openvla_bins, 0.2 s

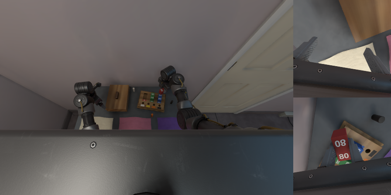R 134 -61 843, 0 45 89, 54 75 -38, 29. L -354 41 777, 0 45 89, 78 56 -28, 110. Base. Head 0 63. Camera 1621, 0 -45 -89

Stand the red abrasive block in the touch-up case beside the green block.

108 131 127 128 115 103 1 128 128 128 128 128 128 255 128 128 128 128 128
